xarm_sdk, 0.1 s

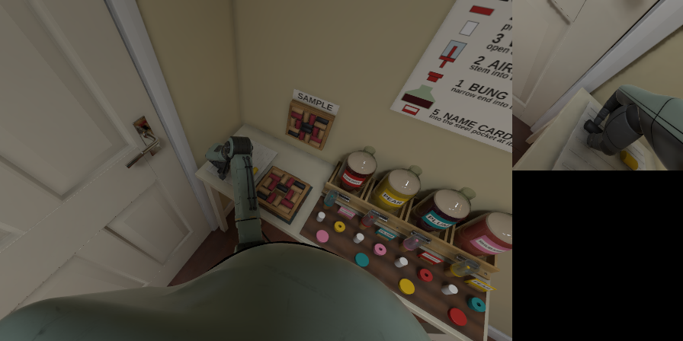R 562 365 30, 16 -3 -99, 22 97 0, 10, tips 19 35 149, 21 77 150, 8 52 89, -13 48 80. Base. Head 21 55. Camera 97 26 802, 54 21 -82, 36 -93 0
arm.set_servo_cartesian([562.3, 364.9, 29.8, 179.9, 9.6, 167.1])
arm.set_gripper_position(73)
arm.move_thumb(19.5, 35.3, 149.0)
arm.move_index(20.6, 76.6, 150.5)
arm.move_middle(8.3, 52.1, 89.3)
arm.move_ring(-13.3, 48.4, 79.7)
base.move(0.0, 0.0, 0.0)
head.move(21.3, 54.9)

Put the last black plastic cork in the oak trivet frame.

arm.set_servo_cartesian([562.3, 365.0, 28.7, 179.9, 9.6, 167.1])
arm.set_gripper_position(39)
arm.move_thumb(19.5, 39.8, 149.0)
arm.move_index(21.1, 72.1, 150.5)
arm.move_middle(8.2, 52.1, 90.0)
arm.move_ring(-13.2, 48.1, 80.2)
base.move(0.1, 0.0, 0.0)
